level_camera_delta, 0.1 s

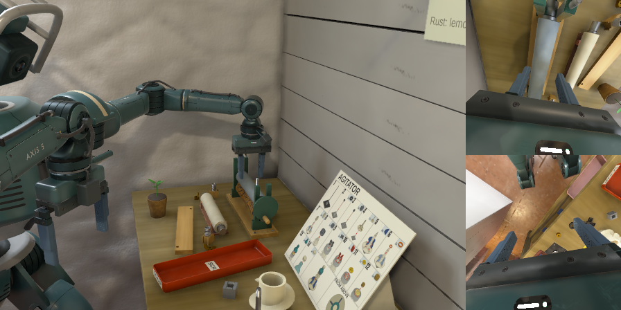R -258 400 691, 0 100 0, 42 0 91, 110. L 59 525 1313, 0 100 0, -97 0 -23, 50. Base. Camera 675, 0 33 94, 100 -1 0

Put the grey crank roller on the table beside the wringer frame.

L504540505500497499500 B500500500
